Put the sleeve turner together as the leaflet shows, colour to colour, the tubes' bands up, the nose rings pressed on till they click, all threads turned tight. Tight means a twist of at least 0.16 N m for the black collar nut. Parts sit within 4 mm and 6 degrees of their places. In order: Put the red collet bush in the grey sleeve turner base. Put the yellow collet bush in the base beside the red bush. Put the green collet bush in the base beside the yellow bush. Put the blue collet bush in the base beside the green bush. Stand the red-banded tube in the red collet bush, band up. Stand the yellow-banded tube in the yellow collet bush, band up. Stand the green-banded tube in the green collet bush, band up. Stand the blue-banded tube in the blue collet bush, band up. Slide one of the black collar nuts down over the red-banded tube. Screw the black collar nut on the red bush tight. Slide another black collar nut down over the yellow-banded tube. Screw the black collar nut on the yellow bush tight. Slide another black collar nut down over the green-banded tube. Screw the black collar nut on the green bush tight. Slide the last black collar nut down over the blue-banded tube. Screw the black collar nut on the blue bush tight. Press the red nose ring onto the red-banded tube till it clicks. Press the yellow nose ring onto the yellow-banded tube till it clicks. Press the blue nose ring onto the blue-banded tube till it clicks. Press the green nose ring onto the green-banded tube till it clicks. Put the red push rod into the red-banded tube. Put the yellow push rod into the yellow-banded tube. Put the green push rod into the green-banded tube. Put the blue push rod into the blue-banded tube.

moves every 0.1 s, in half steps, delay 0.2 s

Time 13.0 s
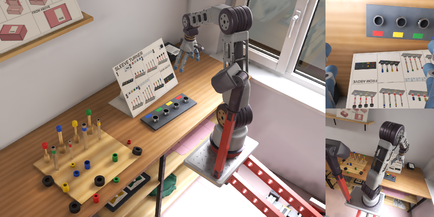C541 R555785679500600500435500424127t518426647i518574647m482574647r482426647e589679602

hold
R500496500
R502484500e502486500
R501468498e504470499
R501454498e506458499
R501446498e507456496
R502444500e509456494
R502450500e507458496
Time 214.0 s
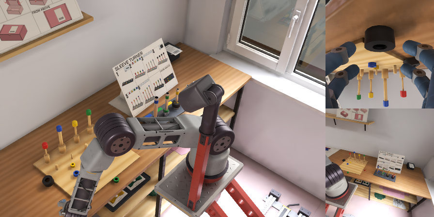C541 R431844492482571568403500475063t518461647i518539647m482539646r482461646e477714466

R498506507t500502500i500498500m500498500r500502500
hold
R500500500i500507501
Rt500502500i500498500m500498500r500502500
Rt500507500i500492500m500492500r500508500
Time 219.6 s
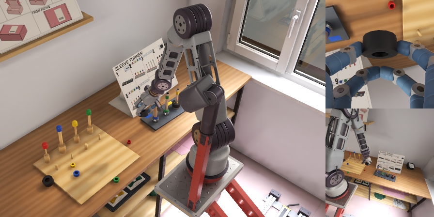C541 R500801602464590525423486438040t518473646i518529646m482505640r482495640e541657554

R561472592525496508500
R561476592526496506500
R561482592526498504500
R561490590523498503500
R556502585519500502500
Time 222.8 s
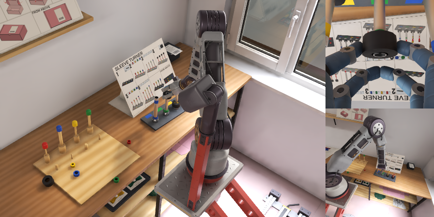C541 R530811648451571551428501430040t519473646i518528646m482505640r482495640e562677587

R500562498
R500570498
R500568500500500502500
R500564500
R500552500
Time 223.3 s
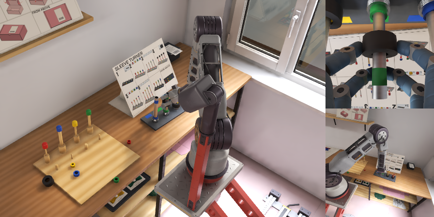C541 R530826648451571551428501430040t519473646i518528646m482505640r482495640e561687596

R498538500
R500526500
R500516498
R500508500
R496508501t500533486i500455478
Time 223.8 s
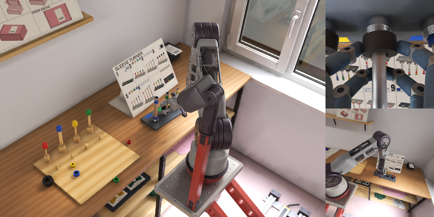C541 R530837648450570551428500430040t518473646i518528646m482505640r482495640e561699603

hold
R496506501
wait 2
Rt500518495i500475492m500490495r500510495
Rt500501500i500499500m500499500r500501500
Rt500499500i500500501m500501500r500499500
Ri500501500
Rt500500499
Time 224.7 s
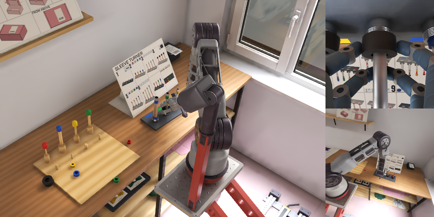C541 R530837648451570551428500430043t518471647i518529646m482507640r482494641e561699603

Rm500500499r500499500
Rt500497500i500504500m500505501r500495501
Rt500493500i500509500m500516504r500484504
Rt500492500i500507500m500522505r500478505
Rt500496500i500503500m500519504r500480504
Rt500501500i500499500m500512502r500487502
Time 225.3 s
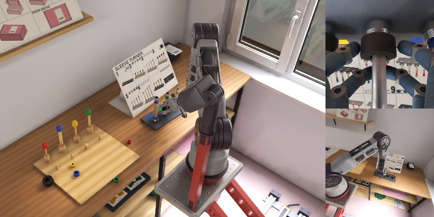C541 R530838648451570551428500430052t518466646i518534646m482513641r482488642e561700603

Rt500503500i500498500m500507501r500493501
R510510491t500503500i500497500m500504501
R526526473498498500500t500503500
R525530465
R500516473
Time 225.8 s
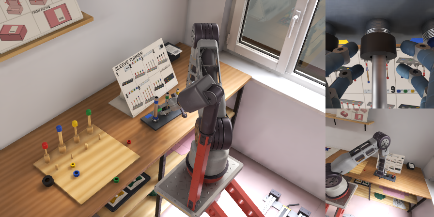C541 R530838648450570551428500430056t518464646i518536646m482533646r482467646e561700604

R489504482
R501502477
R513502468
R513502462r500510499
R523500484r500512499
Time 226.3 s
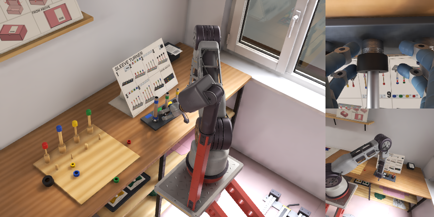C541 R533842642450570550429500430053t518466646i518534646m482534646r482458647e563703605

R547502526r500513499
R545500549r500510499
R511500536r500501500
R474500519r500497500
R466500521r500495500
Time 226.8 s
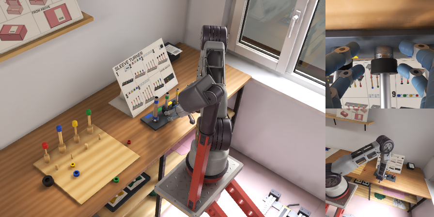C541 R541842642450570550429499430053t518466646i518534646m482534646r482470646e571703605

R464500513m500496500r500497500
R462500489m500494500
R472500470m500494500
R498500466m500498500
R514500466m500501500r500504500
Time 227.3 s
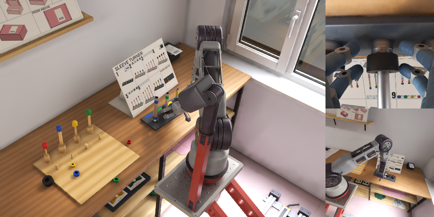C541 R533842645450571550429500429052t518466646i518534646m482535646r482467646e564703606

R515502461m500501500r500508500
R523500484r500510500
R545502526r500511499
R544500547r500510499
R510500535r500501500
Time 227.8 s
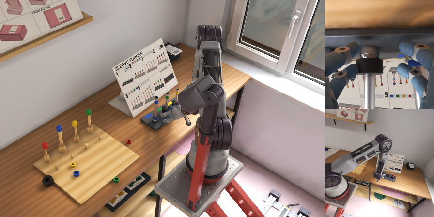C541 R536842638450571550429500430052t518466646i518534646m482534646r482465647e569703605

R476500518r500497500
R464500523
R464500513
R462500489m500494500
R474500469
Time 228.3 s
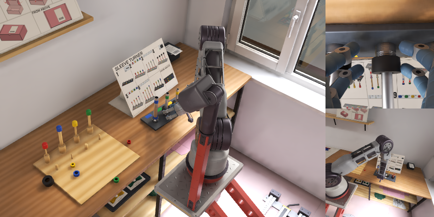C541 R537842645450571550429499429052t518466646i518534646m482538647r482467646e568704606

R498500466m500499500
R514500466r500505500
R515500461r500509500
R523500484r500510499
R545502526r500511499
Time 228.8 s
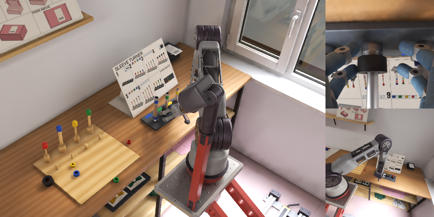C541 R534842640450571550429500430052t518466646i518534646m482533647r482459647e564703605

R544502547r500509499
R510500535r500501500
R476500518r500498500
R466500523r500497500
R466500512m500496500
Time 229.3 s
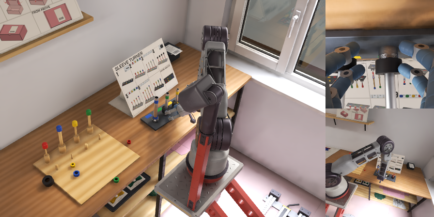C541 R540843643450571550429499429052t518466646i518534646m482536647r482470646e571704606

R462500489
R472500470m500494499
R496500466m500499500
R512500466
R515500461r500509499
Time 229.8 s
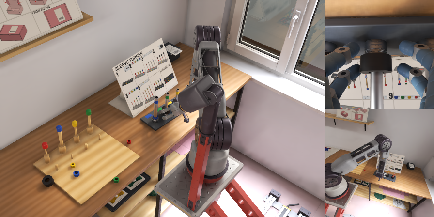C541 R532843643450571550429500430052t518466646i518534646m482534647r482462647e563703606

R524500482r500510499
R547502524r500511499
R545502549r500509500
R511500536r500501500
R476500518r500498500
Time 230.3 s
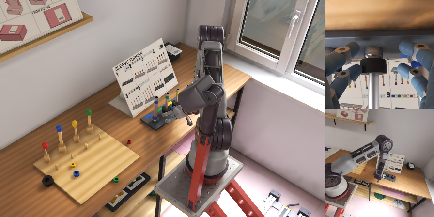C541 R538843639450571550429500430052t518466646i518534646m482534647r482467646e569703606

R464498521r500496500
R464500513
R463500491m500494499
R474500469m500494499
R495500464m500499500
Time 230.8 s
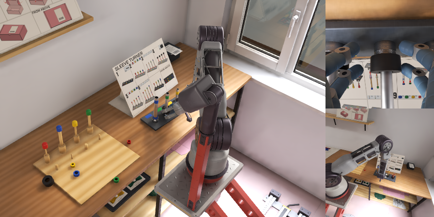C541 R535843646450571550429499429052t518466646i518534646m482537647r482467646e566704606

R514500466r500504500
R515502461r500509499
R525500484r500511499
R545502524r500512499
R545500549r500510499
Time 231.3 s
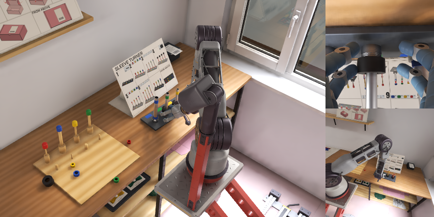C541 R535843637450571550429499430052t518466646i518534646m482534647r482459647e566703606

R510500535r500500501
R476500518
R464500523r500496500
R464500515m500496500r500498500
R462500489m500494500
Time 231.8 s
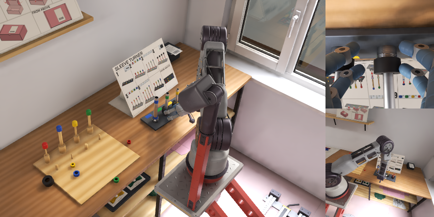C541 R539843644450571550429499429052t518466646i518534646m482537647r482468647e569704606

R474500469m500494499r500499500
R497500464m500499500
R514500466
R513500462r500508499
R523500484m500501500r500510499
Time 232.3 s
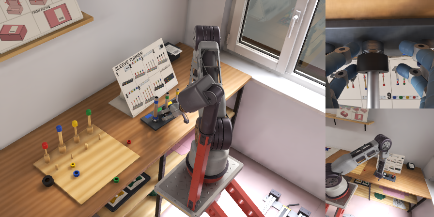C541 R533843642450571550429500430052t518466646i518534646m482533646r482459647e563704606

R547502524r500512499
R544502547r500510499
R510500535r500501500
R476500518r500497500
R466498523m500498500
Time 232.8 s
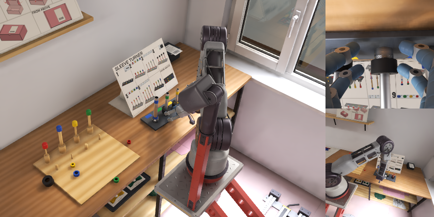C541 R541843642450570550429499430052t518466646i518534646m482534647r482469646e571704606

R471500515m500496500
R481500496m500494500
R490500484m500494500
hold
R497500495m500499500
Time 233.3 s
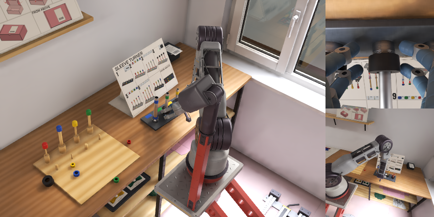C541 R535843645450571550429499429052t518466646i518534646m482534647r482467646e565704606

Rm500501500
hold
R498500500
R489500497
R481500490
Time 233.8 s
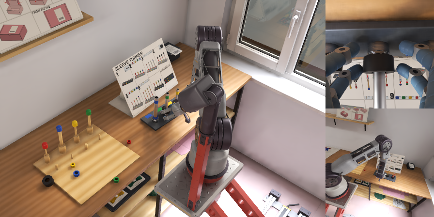C541 R534843644450571550429500430052t518466646i518534646m482533647r482467646e565704606

R491500482
R508500473r500504500
R516500465r500508500
R517502467r500510500
R536502504r500512499
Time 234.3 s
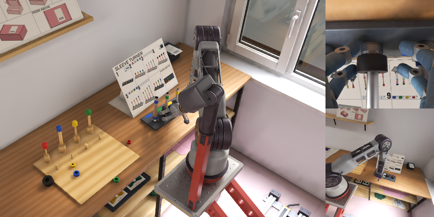C541 R533843641450571550429500430052t518466646i518534646m482534647r482458647e564704606

R551502541r500512499
R532500546r500506499
R490500525r500499500
R467500518r500496500
R466500521
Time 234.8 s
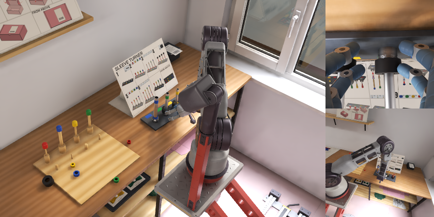C541 R541843643450571550429499429052t518466646i518534646m482536647r482470646e571704606

R466500502m500495499
R464500478m500494499
R483500465
R506500466m500500501
R516500463r500507500
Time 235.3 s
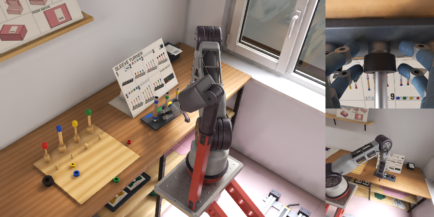C541 R533843644450571550429499429052t518466646i518534646m482534646r482466646e564704606

R517500467r500510499
R534502504r500511499
R551502541r500512499
R532500546r500505500
R492498525r500499500
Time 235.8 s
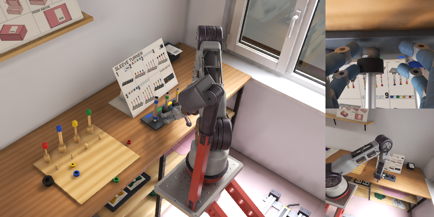C541 R536843638450571550429500430052t518466646i518534646m482534647r482465646e567704606

R467500518m500498499r500497500
R466500521r500497500
R464500503m500495499
R464498480m500494499
R483500465m500496500
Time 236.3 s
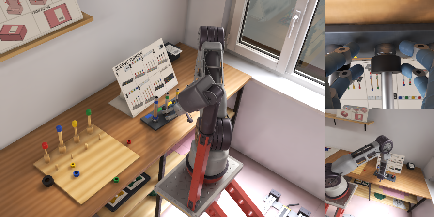C541 R536843645450571550429499429052t518466646i518534646m482538647r482467646e567704606

R508500465m500500501
R516502463r500507500
R517502467m500501500r500509499
R533502502r500511499
R551500539r500511499
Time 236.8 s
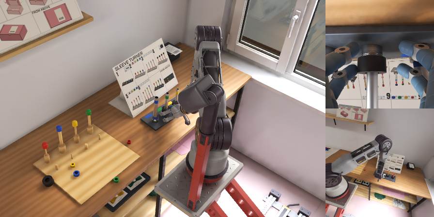C541 R534843639450571550429500430052t518466646i518534646m482534647r482459647e565704606

R530500546r500505500
R492500527r500499500
R467500518r500497500
R466500521
R464500503m500495500
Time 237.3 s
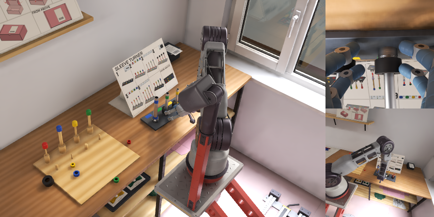C541 R539843643450571550429499429052t518466646i518534646m482537646r482469646e570704606

R466500477m500494500
R483500465
R506500466m500499500
R516500463m500501500r500507500
R517502467r500509500
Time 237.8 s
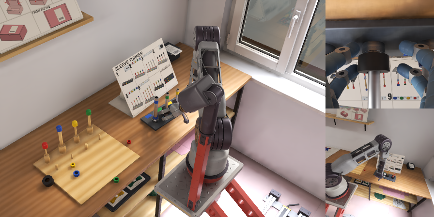C541 R532843642450571550429500430052t518466646i518534646m482533646r482460647e563704606

R534502504r500511499
R551502541r500511499
R532500546r500506499
R492500525r500499500
R467500518m500498500
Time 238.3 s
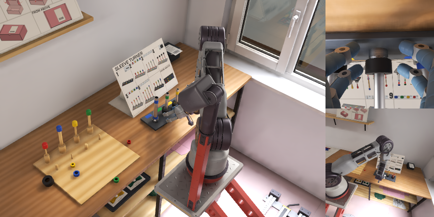C541 R540843641450571550429500430052t518466646i518534646m482534646r482468646e570704606

R466500521m500496500r500497500
R464500503
R464498478m500493500
R483498465m500496500
R506500466m500499500
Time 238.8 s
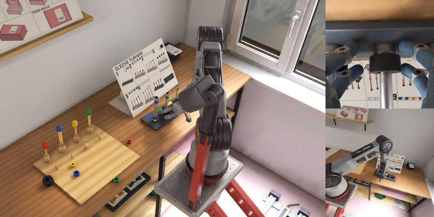C541 R535843645450571550429499429052t518466646i518534646m482536647r482467646e565705606

R516502463m500501500r500507500
R517502467r500509500
R535502502r500511499
R551502541r500511499
R530500546r500506499
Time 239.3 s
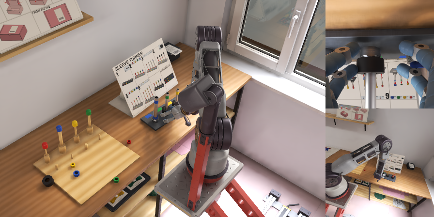C541 R535843638450571550429500430052t518466646i518534646m482533647r482460647e565704606

R490500527r500499500
R467498518r500497500
R466498521
R464498503m500495500
R464500478m500493499
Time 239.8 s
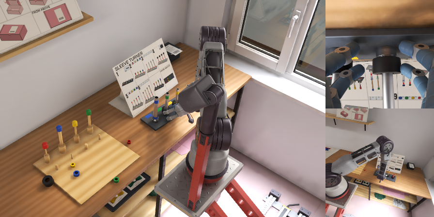C541 R538844644450571550429499429052t518466646i518534646m482538647r482468646e568705606

R485500464m500496499
R508502465m500499500
R516502463m500501500r500507500
R515502468r500509500
R533500502m500501500r500510499
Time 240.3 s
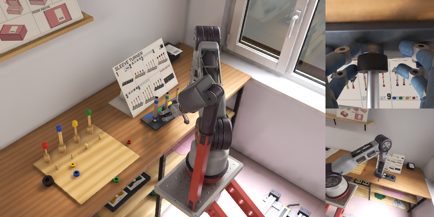C541 R533843641450571550429500430052t518466646i518534646m482533646r482459647e564704606

R551502541r500511499
R532500546r500505499
R492500525r500499500
R467498518
R466500523r500497500
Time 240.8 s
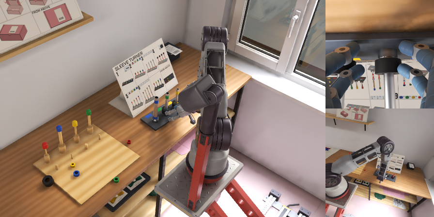C541 R541844643450571550429499430052t518466646i518534646m482536646r482469646e571705606

R475500508m500495500
R485500487m500493500
R492498483m500494500
R496500493m500498500
Rm500501500
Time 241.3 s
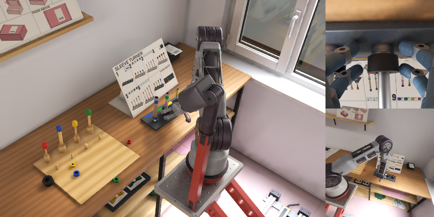C541 R535844645450571550429499429052t518466646i518534646m482535646r482466646e565705606

hold
hold
R488500495
R479500489
R489500480
R510500473r500505500
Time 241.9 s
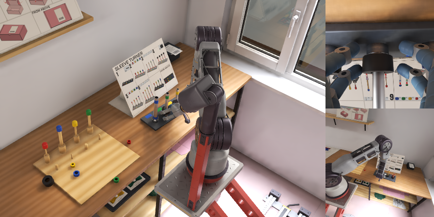C541 R533844643450571550429499430052t518466646i518534646m482534646r482464646e564705606

R516500465r500509500
R517500467r500511500
R534502504r500512499
R551502541r500513499
R532500546r500505499
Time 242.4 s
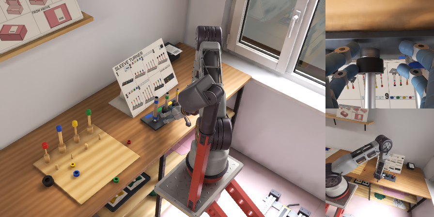C541 R535843637450571550429499430052t518466646i518534646m482534646r482462647e565704606

R492498527r500498500
R468500520
R468500522m500497500r500496500
R475500506m500494500
R483498488500500500500t500499500i500501500m500494500r500498500
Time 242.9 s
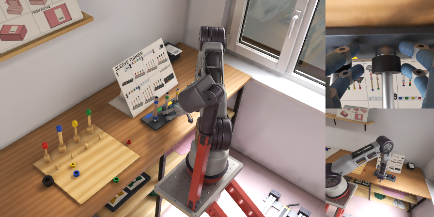C541 R537844645450571550429499429052t518466646i518534646m482539647r482468646e569705606

R486492491500490500500m500495500
R484486504500478500500m500499500
R485480516500468500500m500501500
R484480518500464500500m500502500
R487482515500468500500
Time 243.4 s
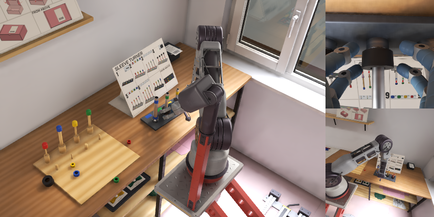C541 R532842645445571545436500423054t518465646i518535646m482533647r482466646e566704606

R488486511500476500500
R494492508500486500500
hold
R500500500
Rt500501500i500499500m500498500r500501500
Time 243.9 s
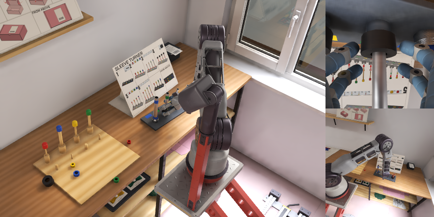C541 R529838648437571532454500411054t518465646i518535646m482535647r482466646e568702605

Rt500505500i500495500m500495500r500505500
Rt500508500i500492500m500491500r500508500
Rt500510500i500489500m500489500r500511500
Rt500502500i500497500m500497500r500503500
Rt500513496i500482494m500484494r500516495
Rt500524491i500466486m500470486r500529487
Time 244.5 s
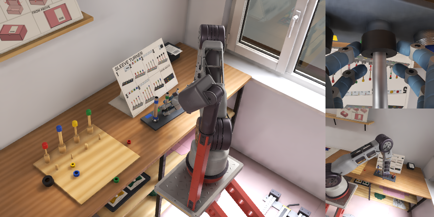C541 R530838648437571532454500411044t518470647i518530647m482526647r482474646e568702605

Rt500530487i500459480m500464481r500535482
Rm500477488r500523488
R500500498500506500500t500534486i500455478m500482491r500519491
R500500498500512500500
R500498498500522500500t500533487
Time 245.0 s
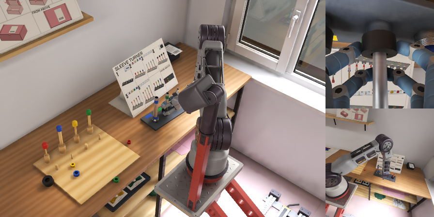C541 R529838648437570533454500411041t518472646i518528646m482505638r482494638e568702605

R500498498500530500500
R498498499500536500500
R498500499500540500500
R498500499498542500500
R500500500498542500500
